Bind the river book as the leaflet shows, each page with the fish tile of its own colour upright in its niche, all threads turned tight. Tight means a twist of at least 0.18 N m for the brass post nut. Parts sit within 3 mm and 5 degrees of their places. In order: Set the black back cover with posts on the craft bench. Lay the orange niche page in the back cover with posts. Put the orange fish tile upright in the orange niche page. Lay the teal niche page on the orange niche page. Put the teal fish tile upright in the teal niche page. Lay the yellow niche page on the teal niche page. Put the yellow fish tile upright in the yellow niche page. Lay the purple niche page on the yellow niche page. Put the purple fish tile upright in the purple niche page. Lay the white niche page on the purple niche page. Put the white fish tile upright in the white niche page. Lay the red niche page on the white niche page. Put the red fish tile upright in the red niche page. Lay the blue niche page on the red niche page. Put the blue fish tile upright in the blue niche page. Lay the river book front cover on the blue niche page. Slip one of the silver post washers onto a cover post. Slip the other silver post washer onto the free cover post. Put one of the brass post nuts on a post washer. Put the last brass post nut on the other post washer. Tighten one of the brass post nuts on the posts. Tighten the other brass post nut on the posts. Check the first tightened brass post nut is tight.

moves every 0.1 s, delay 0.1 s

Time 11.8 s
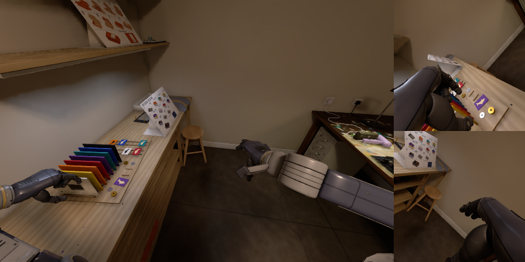C535 R542597338496594534489466593096t515488623i521606624m504606625r487607622l472604602e622570271 L388613319511594533451534419026t515482625i516427626m506456574r490460566l478461560e413627262

L497500492493509505500t500496500i500501500m501500500r500501500l501500500e471491479
L497500492493509505500i499499500r500501500e472489481
L497500492492509504500m500500501r500500501e473486483
L497500492492509504500e474484484
L497500492492510505500e476483486
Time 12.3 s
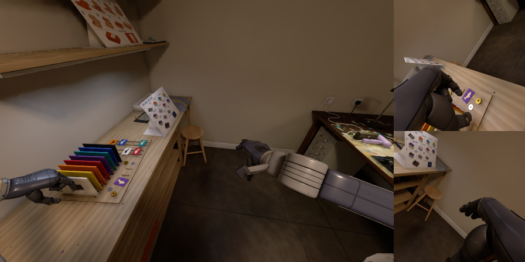C535 R542596338496594534489466593096t515488623i521606624m504606625r487607622l472604602e622570271 L386613315507598516435517426021t515478625i515429626m507456574r490460566l479461560e398620251

L497500492492510505500e477481487
L497500492492509504500e479480488
L497500492493509504500e481481490
L498500494495506503500e487487494
Le495494498
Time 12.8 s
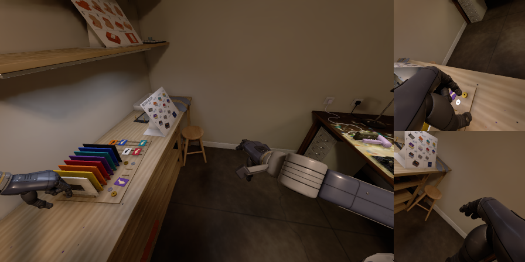C535 R542597338496594534489466593096t515488623i521606624m504606625r487607622l472604602e622570271 L384614310500600500422500437021t515478625i515428626m506456574r490460567l479461560e388611245

hold
hold
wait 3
L501498499
hold
hold
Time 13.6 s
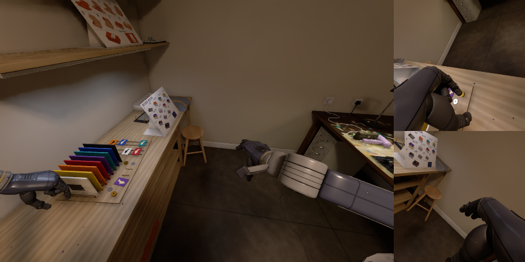C535 R542597338496594534489466593096t515488623i521606624m504606625r487607622l472604602e622570271 L384614310500600500422500437021t515478625i515428626m506456574r490460567l479461560e388611245

hold
Le498498497
Le493493489
Le489488484
Le488485482
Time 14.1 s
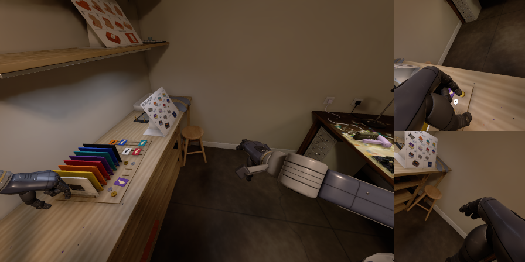C535 R542597338496594534489466593096t515488623i521606624m504606625r487607622l472604602e622570271 L384614310500600500422500437021t515478625i515428626m506456574r490460567l479461560e385608241

Le488483482
Le488482482
Le491485486
hold
hold
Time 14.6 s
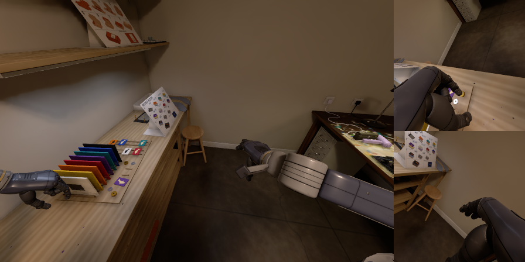C535 R542596338496594534489466593096t515488623i521606624m504606625r487607622l472604602e622570271 L384614310500600500422500437021t515478625i515428626m506456574r490460567l479461560e380600233

L501500499
hold
hold
B501500500
B504499501
B508497502
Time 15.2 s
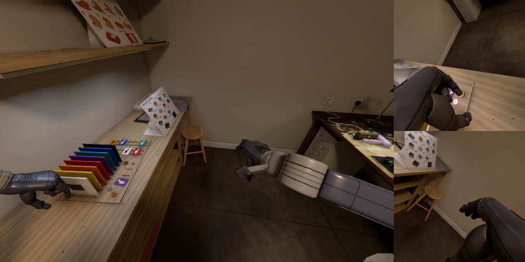C535 R542596338496594534489466593096t515488623i521606624m504606625r487607622l472604602e622570271 L385614310500600500422500437021t515478625i515428626m506456574r490460567l479461560e380600234

B513495503
B518493505
B523492506
B527491507
B531489508
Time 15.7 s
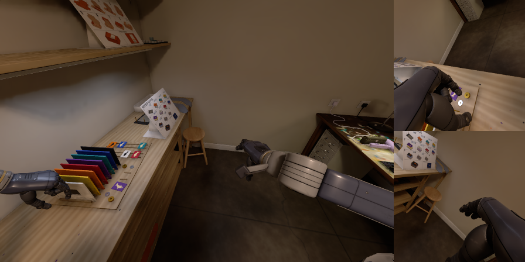C535 R542597339496594534489466593096t515488623i521606624m504606625r487607622l472604602e622570271 L384614310500600500422500437021t515478625i515428626m506456574r490460567l479461560e380600234

B535488509
B539486510
B542485511
B545484512
B549483512
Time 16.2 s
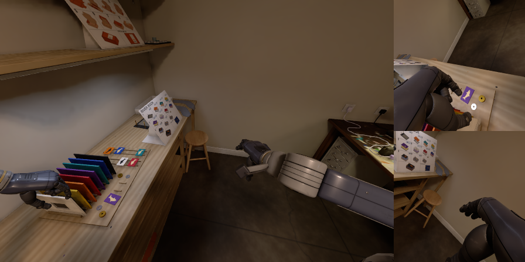C535 R542597338496594534489466593096t515488623i521606624m504606625r487607622l472604602e622570271 L384614310500600500422500437021t515478625i515428626m506456574r490460567l479461560e380600234

B552482513
B555481514
B557481515
B559480515
B560479515
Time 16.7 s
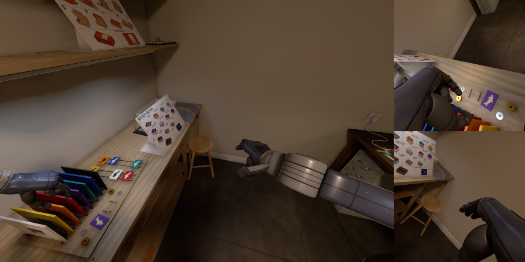C535 R542597338496594534489466593096t515488623i521606624m504606625r487607622l472604602e622570271 L384614310500600500422500437021t515478625i515428626m506456574r490460567l479461560e380600233

B562479516
B563479516
B564478516
B564478516
B564478516
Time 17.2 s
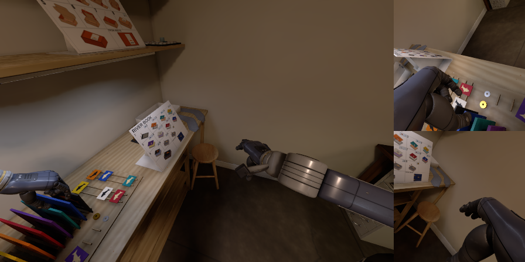C535 R542597338496594534489466593096t515488623i521606624m504606625r487607622l472604602e622570271 L384614310500600500422500437021t515478625i515428626m506456574r490460567l479461560e380600233

B563478516
B562479516
B561479516
B560480516
B558480515
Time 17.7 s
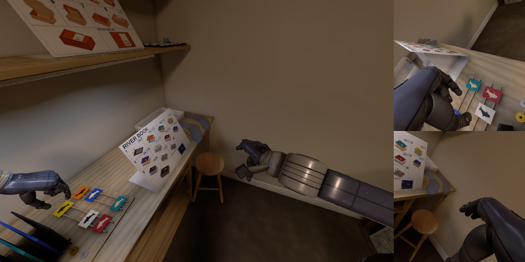C535 R542597338496594534489466593096t515488623i521606624m504606625r487607622l472604602e622570271 L384614310500600500422500437021t515478625i515428626m506456574r490460567l479461560e380600233

B556481514
B554481514
L500499498 B551482513
B548483512
B545485511
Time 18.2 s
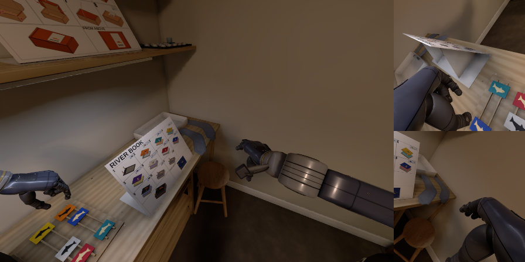C535 R542597338496594534489466593096t515488623i521606624m504606625r487607622l472604602e622570270 L384614310500600500422500437021t515478625i515428626m506456574r490460567l479461560e380600233

B541486511
B537487510
B534488509
B530490507
B525491506
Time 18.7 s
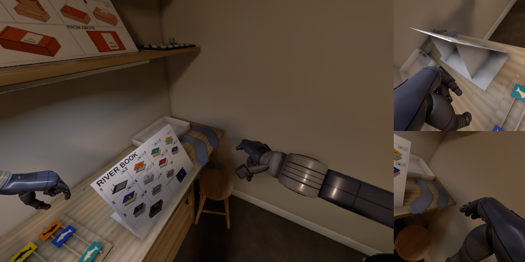C535 R542597338496594534489466593096t515488623i521606624m504606625r487607622l472604602e622570270 L384614310500600500422500437021t515478625i515428626m506456574r490460567l479461560e380600232

B521493505
R500499498500500500500 B516494505
B511496503
B507498502
hold
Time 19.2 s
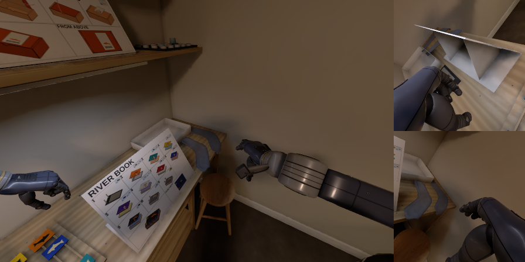C535 R542597338496594534489466593096t515488623i521606624m504606625r487607622l472604602e622570270 L384614310500600500422500437021t515478625i515428626m506456574r490460567l479461560e380600232

hold
hold
hold
hold
L505511516501500499500t500498500i500501500
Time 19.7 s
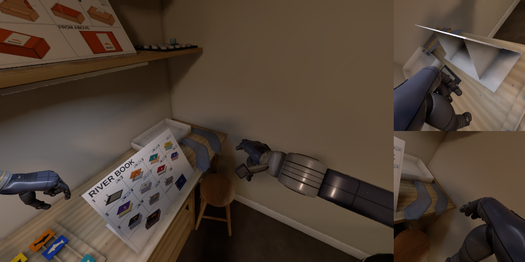C535 R542597338496594534489466593096t515488623i521606624m504606625r487607622l472604602e622570271 L384614310500600500422500437021t515478625i515428626m506456574r490460567l479461560e380600233

L510523531502500498500t500492499i501507499m500500499r500500499l500500499
L512528536502500497500t500497500i500503500m500501500
L511528536502499498500t500492498i501508498m500500499
L512527536503499498500t499502500i499499500m500500501e507506521
L512526535503500498500
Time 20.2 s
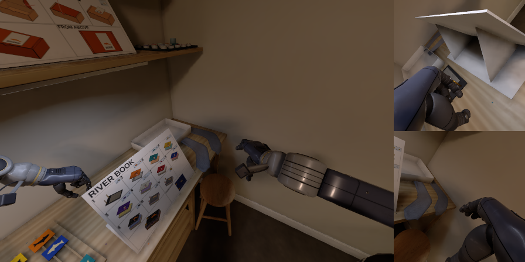C535 R542597338496594534489466593096t515488623i521606624m504606625r487607622l472604602e622570271 L390628329505600503423506437010t515471623i516435624m506457574r490460566l479461559e383605245

L513525534503500498500t500504501
L514522534503499498500
L517518532
L520514529
L522510527501500500500
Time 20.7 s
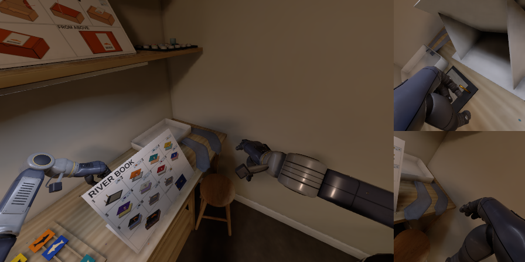C535 R542597338496594534489466593096t515488623i521606624m504606625r487607622l472604602e622570270 L399640348508600506423509437016t515475624i515432625m506457575r490460566l479461559e389606258

L523507525
L523506525e507495521
L521506523
L513503513
L505500503
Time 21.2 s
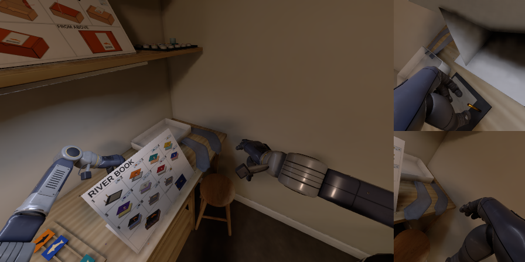C535 R542596338496594534489466593096t515488623i521606624m504606625r487607622l472604602e622570270 L409644360508600506423510437016t515475624i515432625m506457575r490460566l479461559e392604268

hold
hold
hold
hold
L499510501t500496500i500502500m500500499
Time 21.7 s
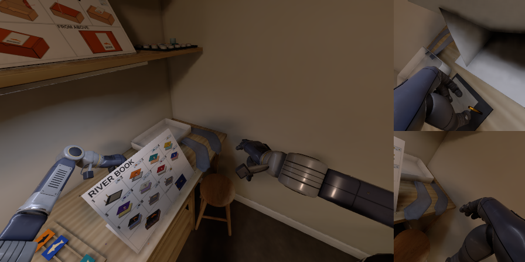C535 R542596338496594534489466593096t515488623i521606624m504606625r487607622l472604602e622570271 L409643360508599506423510437016t515475624i515432625m506457575r490460566l479461559e392605268

L498521501t501487497i502511497m500500498r500500499l500500499
L499525500t500496500i500502500m500500499r500500501l500500501
L499524500t501488497i502511497m500500498r500500499l500500499
L500523499t499505502i499496502m500500501r500500501l500500501
L501521498t500497499i500503499m500500501r500500499l500500499
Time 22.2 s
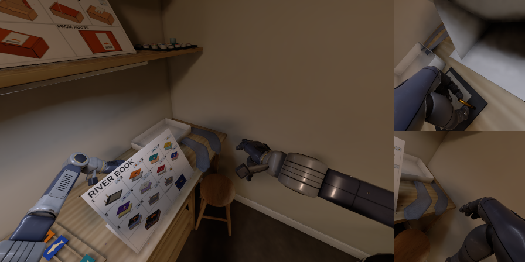C535 R542596338496594534489466593096t515488623i521606624m504606625r487607622l472604602e622570270 L409656361508599506423510437001t516464623i517441623m506457573r490460565l479461559e396608269

L501516498t499508502i498494502r500500501l500500501
L501510497i499497501
hold
L501501498t500502500
hold
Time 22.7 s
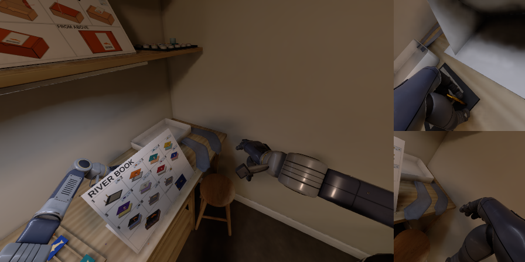C535 R542596338496594534489466593096t515488623i521606624m504606625r487607622l472604602e622570270 L409662360508599506423510437011t515472625i515435626m506457574r490460566l478461560e397610268

hold
Lt500499500i500501500
L501499499t501494499i501505499r500500499l501500499
Lt501490498i501509498m500500497r500500497l501500497
Lt501488497i502511497
Lm500500497r500500497l501500497
Lt500494498i501505498m500500497r500500497l501500497
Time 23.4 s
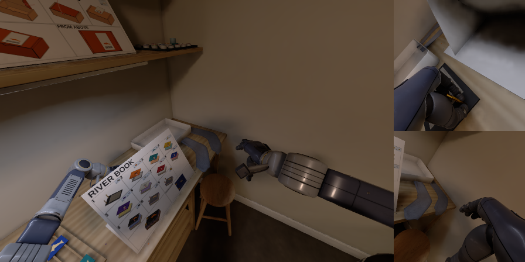C535 R542596338496594534489466593096t515488623i521606624m504606625r487607622l472604602e622570270 L409662360508600506423510437000t516462622i517444623m507457571r490460563l479461557e397611268

Lt500499500i500501500m500500497r500500497
Lt500499500m500500497r500500497l500500498
Lt500498500i500502500m500500497r500500497l500500498
Lt500497499i500503499m500500497l500499498
Lt500496499i500504499m500500497r500499498l500499498
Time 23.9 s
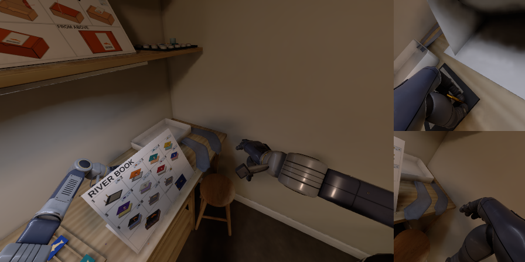C535 R542596338496594534489466593096t515488623i521606624m504606625r487607622l472604602e622570270 L409662360508599506423510437000t516462623i516444624m507456566r491460559l479460553e397611268

Lt500495499m500500497
L500499498i501504499r499499499l500499499
L500498498i501505499m500499498r499499499l500499499
L500496498t501494498i501506498
L499494498r500499499l500499499
L499492497t501493498i501507498r500499499
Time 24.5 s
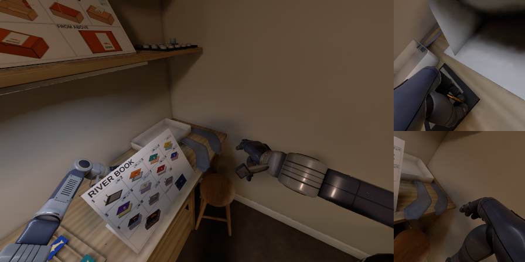C535 R542596338496594534489466593096t515488623i521606624m504606625r487607622l472604602e622570270 L409661360508600506423510437000t516462623i517445624m507455563r490459557l478459551e397610267

L499491497r500498499e496496498
L499490496e495496498
L499490497t501492498i501508497e497497498
L499490497e498498499
L499491497i501509497e498498499
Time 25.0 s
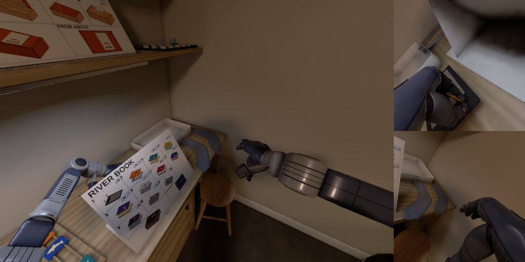C535 R542596338496594534489466593096t515488623i521606624m504606625r487607622l472604602e622570270 L409656359508600506423510437000t516462623i516445625m507455563r490457556l478458551e395609266

L500493497e498498499
L500495498
Lt500491497
hold
hold
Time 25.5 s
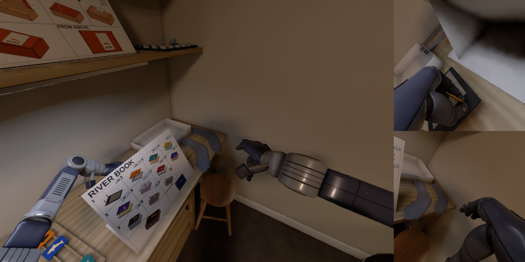C535 R542597338496594534489466593096t515488623i521606624m504606625r487607622l472604602e622570270 L408654358508600506423510437000t516462624i516445625m507455563r490457556l478458551e394609265

L500499498502500499500
L499498497503500498500
L499497497505500497500
L499497496506500497500
L498497495506500496500
L498496495506500496500
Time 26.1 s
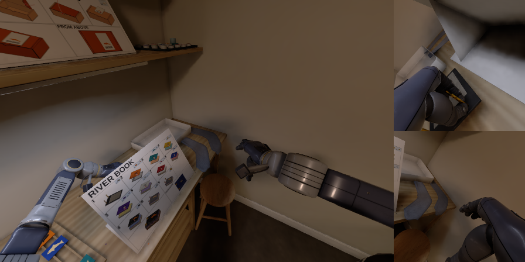C535 R542597338496594534489466593096t515488623i521606624m504606625r487607622l472604602e622570270 L408653357512598513424518438000t516462624i516445625m507455563r490457556l478458551e395612261

L498497496506500496500
L498497496506500497500
L499497496505500497500
L500498497504500498500
hold
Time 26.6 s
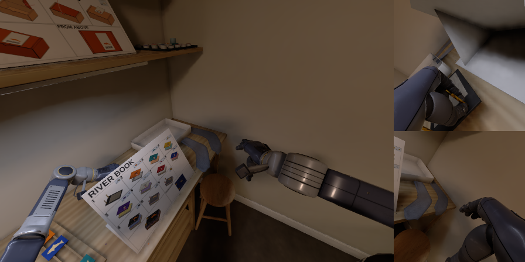C535 R542597338496594534489466593096t515488623i521606624m504606625r487607622l472604602e622570270 L407652356518596523425529440000t516462624i516445625m507455563r490457556l478458551e396616257

L500499499501500499500
hold
hold
L498493497
L496487496501499500500
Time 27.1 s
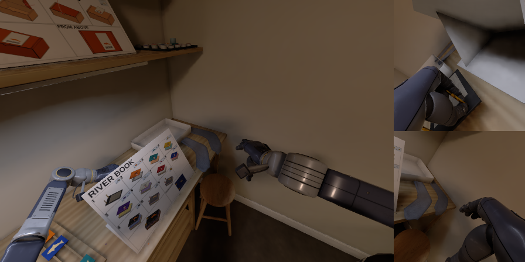C535 R542597338496594534489466593096t515488623i521606624m504606625r487607622l472604602e622570270 L407652356519595524425530440000t516462624i516445625m507455563r490457556l478458551e396616257

L495482495
L494479494
L492475493500499500500
L491472493e490490496
L490470492501499499500e489489496
